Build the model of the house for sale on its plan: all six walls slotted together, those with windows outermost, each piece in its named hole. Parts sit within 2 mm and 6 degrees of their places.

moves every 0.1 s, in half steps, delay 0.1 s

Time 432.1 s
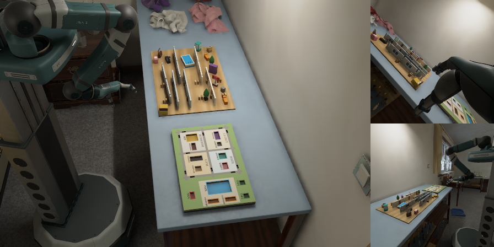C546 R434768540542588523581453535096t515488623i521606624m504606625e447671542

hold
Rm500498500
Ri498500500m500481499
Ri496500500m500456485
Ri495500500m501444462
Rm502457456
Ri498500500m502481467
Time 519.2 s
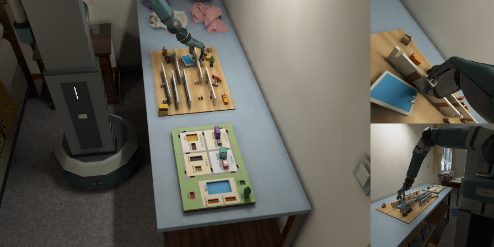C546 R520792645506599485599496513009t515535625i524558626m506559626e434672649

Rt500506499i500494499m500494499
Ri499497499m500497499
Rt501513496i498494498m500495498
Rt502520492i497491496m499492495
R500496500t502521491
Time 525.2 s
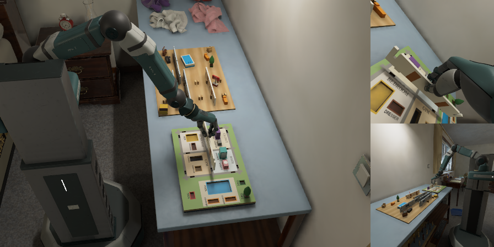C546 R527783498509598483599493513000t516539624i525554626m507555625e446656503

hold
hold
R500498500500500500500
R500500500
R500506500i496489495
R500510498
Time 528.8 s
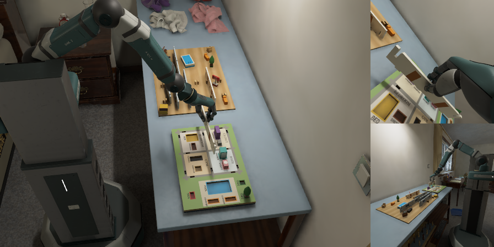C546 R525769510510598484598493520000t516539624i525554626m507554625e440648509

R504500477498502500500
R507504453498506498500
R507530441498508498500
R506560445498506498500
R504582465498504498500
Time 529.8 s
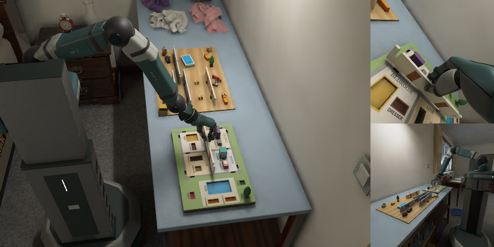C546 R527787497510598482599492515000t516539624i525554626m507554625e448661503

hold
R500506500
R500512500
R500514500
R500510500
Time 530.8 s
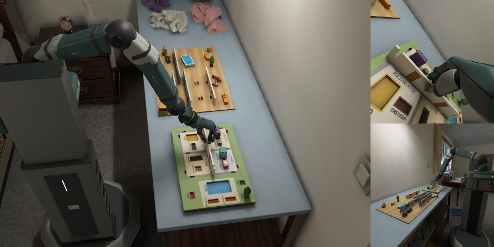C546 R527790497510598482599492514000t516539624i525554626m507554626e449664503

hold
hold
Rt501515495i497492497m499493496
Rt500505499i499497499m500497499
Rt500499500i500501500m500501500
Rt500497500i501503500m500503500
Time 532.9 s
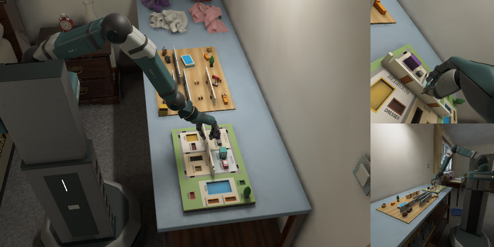C546 R527783497510598483599492513012t515533625i524561626m506560625e447659503

R479482506500500502500m500501500
R455466513
R428468522500496502500
R413482528
R405494531500494504500
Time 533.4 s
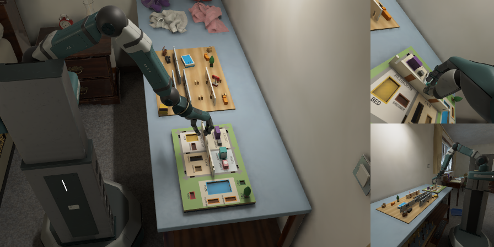C546 R519778500510598483599493514013t515533625i524561626m506561625e443651504

R403498531498494504500
R403500529498492504500
R409500528500494504500
R442500519500496504500
hold
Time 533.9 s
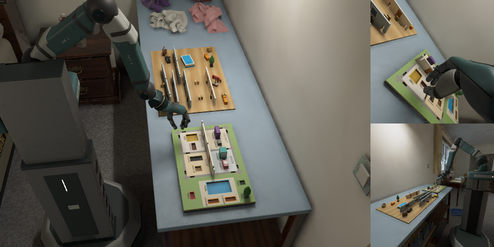C546 R494777507508598483598495519013t515533625i524561626m506561625e436642508

R498502502
hold
R500500500
B505500500
B514500500
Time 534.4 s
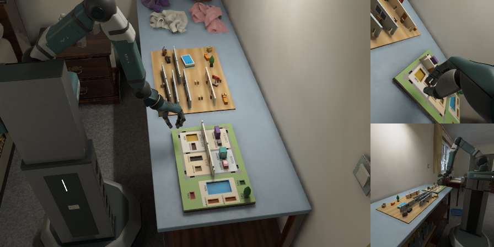C546 R491778508507598483598496520013t515533625i524561626m506561625e436642508

B525500500
B535500500
B544500500
B552500500
B559500499
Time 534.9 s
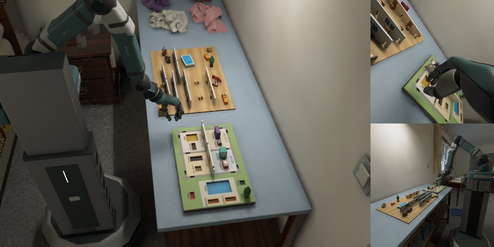C546 R489778521507598483598496520013t515533625i524561626m506561625e434642522

B565500499
B569500499
B572500500
B573500500
B573500499
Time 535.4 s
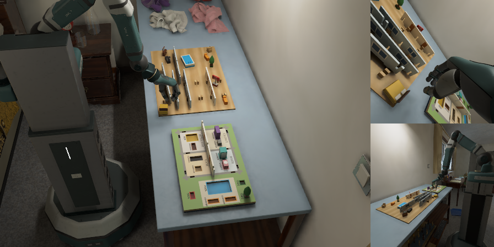C546 R485778554507598483598496520013t515533625i524561626m506561625e429642555

B571500499
B567500499
B562500500
B556500500
B548500500
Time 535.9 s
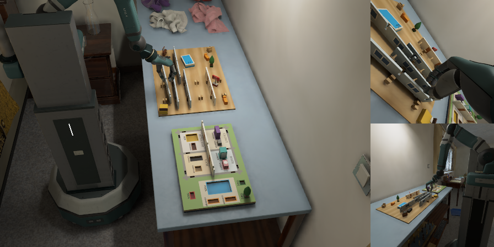C546 R480778589507598483598496520013t515533625i524561626m506561625e424642589

B539500499
B530500499
B520500500
B510500500
hold
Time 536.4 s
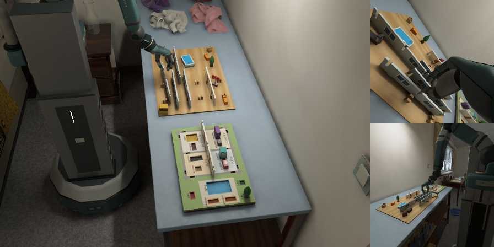C546 R478778608507598483598496520013t515533625i524561626m506561625e422642608

hold
hold
hold
R500528498
R501554494498498498500
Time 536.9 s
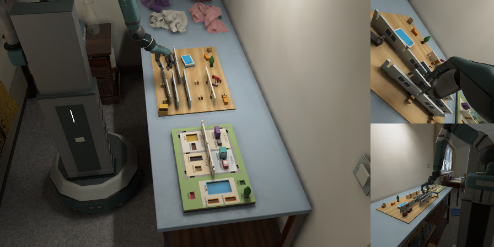C546 R477778608507598483598496520013t515533625i524561626m506561625e422642609

R501564494
R502552498
R498540500500500500500
R498528500
R500516500
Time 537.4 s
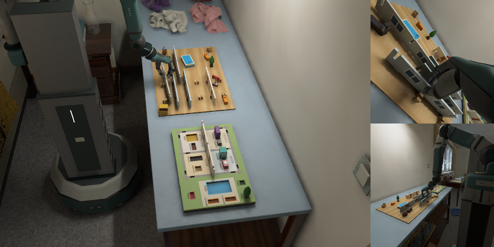C546 R478790607508598482598496520013t515533625i524561626m506561625e430653608

hold
hold
hold
R500498498t500506500i500495500m500495500
R500496498
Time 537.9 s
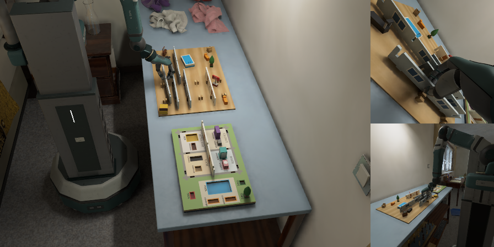C546 R478792607508598482598496520013t515533625i524561626m506561625e431654608

Ri500494500m500495500
Rt500505500i500494500m500494500
Rt500501500i500499500m500497500
Rt500509497i499496498m500497498
Rt501517493i498494496m500495496
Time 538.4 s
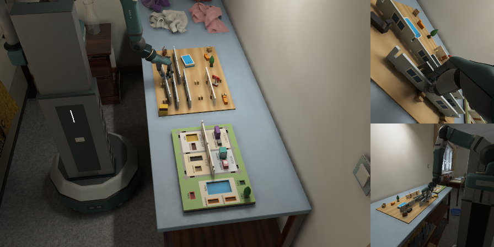C546 R478792607508598482598496520003t515537626i524555626m506555626e431654608

R500496498t502522491i498490496m499492495
R500474500t502520492i498490496
R504446500i498489496m499490495
R520422496500502500500
R541410491
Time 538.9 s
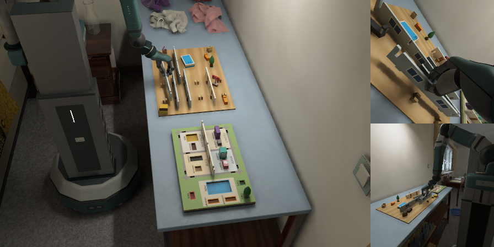C546 R478785607508598482598496520001t515540624i524555625m506556625e428649608

R571422486500502500500
R596444481500504500500
R610466478
R614480477500504500500
R616490479
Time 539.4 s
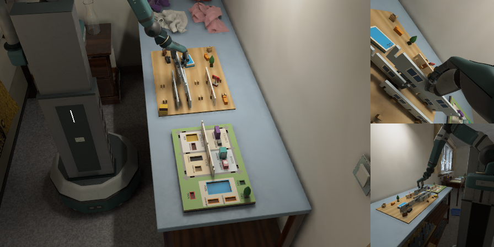C546 R500770603507598482598496518001t515540624i524555625m506556625e422642607

R618496479500502500500
R618500477500502500500
R616500477500502498500
R614500477500502498500
R606500480500502498500
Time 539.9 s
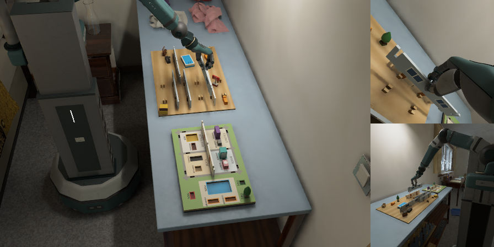C546 R529769597506598482599497515001t515540624i524555625m506556625e432657604

R569500486
hold
hold
R498500502
R502502502500500498500
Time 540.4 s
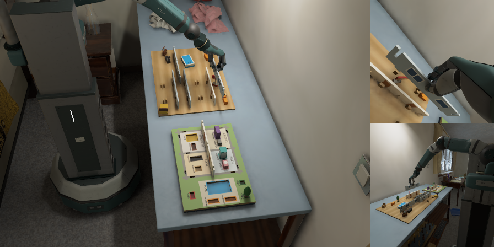C546 R541769594506598481599497515001t515540624i524555625m506556625e437668603

B495500500
R498500500 B485500500
B473500499
B462500499
B453500499
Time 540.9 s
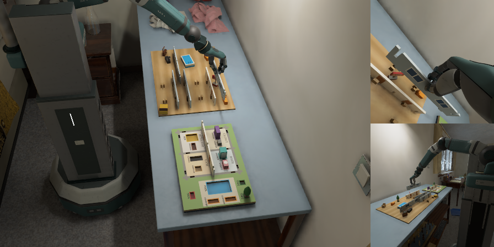C546 R542769587507598481599496515001t515540624i524555625m506556625e438668598

B445500500
B438500499
Rt503519492 B433500499
B430500499
B429500499
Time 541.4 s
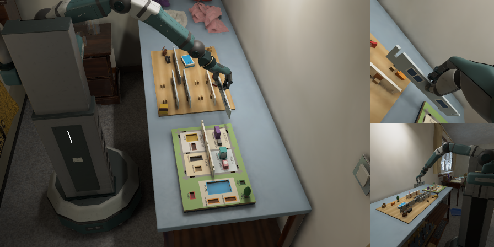C546 R546769557507598481599496514001t515540624i524555625m506556625e441668569

B429500499
B431500499
B435500499
B442500499
B449500499
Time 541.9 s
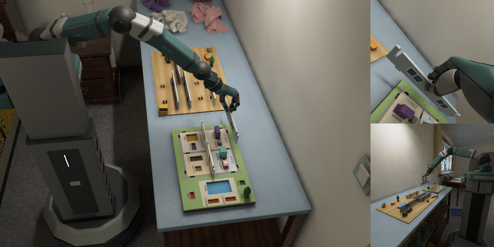C546 R551769521507598482599496514001t515540624i524555625m506556625e446668534

B458500499
B467500499
B478500500
B490500500
hold
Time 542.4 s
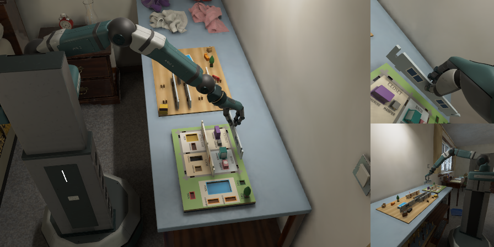C546 R553769503507598482599496514001t515540624i524555625m506556625e449668514

hold
R502512496500500496500 B500500500
R505528487499502492500
R503548490
R502560496
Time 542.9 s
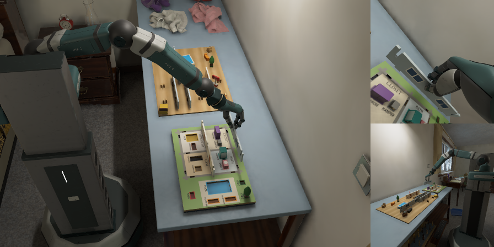C546 R553773502510598481599493513001t515540624i524555625m506555625e449670512

R500568500
R500562500
R500540500
R500514500
hold
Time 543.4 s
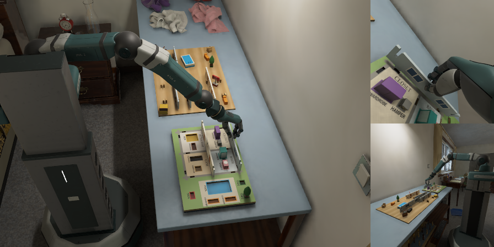C546 R554786502510598481599493513001t515540624i524555625m506555625e452681512

hold
R500504496
R499510494498500498500
R499512494
R500510498
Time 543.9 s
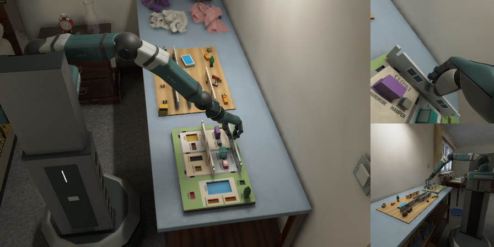C546 R553788501511597480599492513001t515540624i524555625m506555625e452682512

R500506500
R500506500
R500508498t504519492i497489495
R500508498
hold
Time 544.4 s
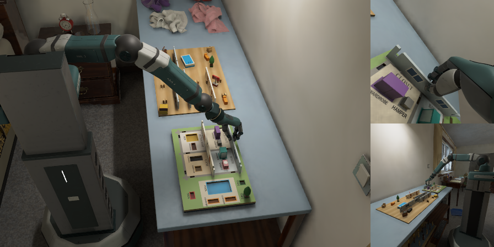C546 R554790501511597480599492513000t516539624i524555625m506555625e453684511

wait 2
R500500500t502510497i499494498m500495498
Rt500500501i500499500m500499500
Rt500498500i500502500m500502500
R500500500500500502500t500496500i500504500m500504500
Rt500497499i500504500m500504500
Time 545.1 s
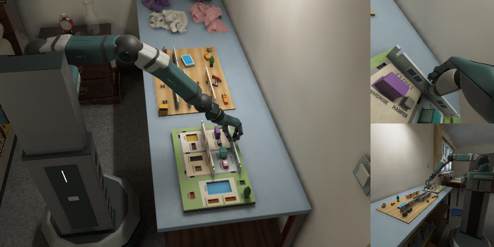C546 R554790501511597480599492513005t515537625i524556625m506557625e453684511

Ri500503500m500503500
Rt500498500
hold
hold
R498498500
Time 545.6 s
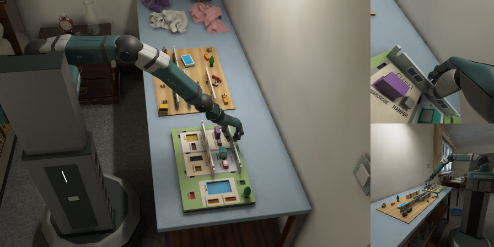C546 R554790501510598480599493513011t515534624i524560625m506560625e453684511

R498492500
R500482500
R500472500
R500464500
R500468500
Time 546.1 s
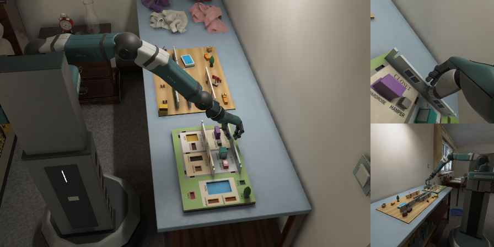C546 R553786501510598480599493513011t515534625i524560625m506560625e452682512

hold
hold
R500500500
hold
R489490513502500500500t500499500i500501500m500501500
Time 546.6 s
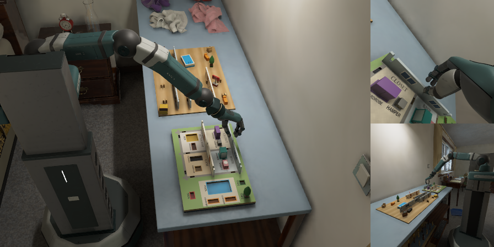C546 R554783501510598480599493513011t515534625i524560625m506560625e452678512

R472476535504500500500
R455470561506498499500
R441476581510498501500
R434486592512500501500
R432494594514502502500
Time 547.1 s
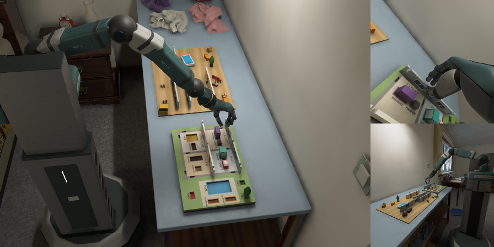C546 R544778514510598486599491514013t515533625i524561625m506561625e449667516

R430498594516502502500
R430498596516504502500
R430498596519504504500
R430500596519504504500
R430500596517502504500
